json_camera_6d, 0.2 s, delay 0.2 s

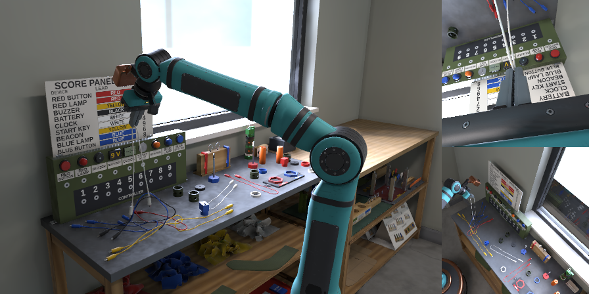R -274 -79 1229, -40 66 63, -73 19 -65, 1. Camera 1508, 1 -96 -28
{"arm": {"position": [-0.274, -0.079, 1.229], "rotation": [0.552, 0.724, -0.413, -0.733, 0.186, -0.654], "gripper": 0.001}}

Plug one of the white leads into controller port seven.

{"arm": {"position": [-0.274, -0.079, 1.229], "rotation": [0.552, 0.725, -0.412, -0.734, 0.187, -0.653], "gripper": 0.000}}
